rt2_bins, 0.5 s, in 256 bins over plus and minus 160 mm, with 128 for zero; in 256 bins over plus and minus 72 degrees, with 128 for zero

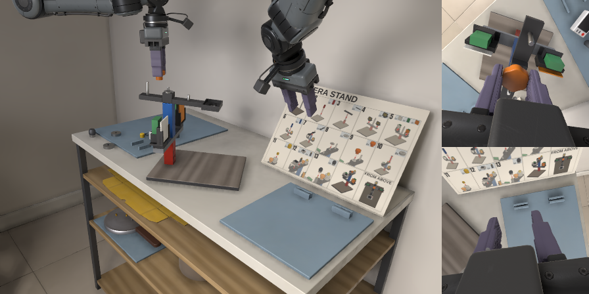R 351 -311 278, 53 0 -85, 0 -100 0, 43. L 216 96 311, 0 -5 -100, 73 69 -3, 34. Base. Camera -358 -756 511, 65 65 -39, 72 -69 4

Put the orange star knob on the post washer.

0 128 128 128 128 128 128 139 144 118 118 132 128 141 252 128 128 128
